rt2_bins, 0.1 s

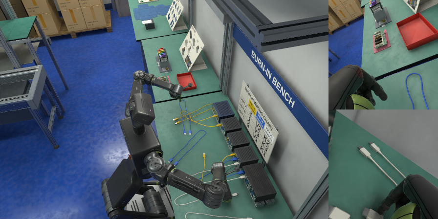R 389 -391 21, 9 -3 -100, -23 -97 1, 4, tips 15 31 125, 16 57 126, 6 45 64, -10 42 56, -22 41 51. L 431 402 171, 17 1 -99, 0 -100 -1, 11, tips 15 -28 125, 15 -66 125, 6 -43 74, -10 -40 66, -21 -39 60. Base. Camera -104 -942 1498, 21 68 -70, 93 -37 -8

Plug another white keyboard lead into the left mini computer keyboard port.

0 128 128 128 128 128 128 255 128 128 128 128 128 128 128 128 128 128 128 128 128 128 128 128 128 128 128 128 128 225 128 128 128 128 128 128 128 128 128 128 128 128 128 128 128 128 128 128
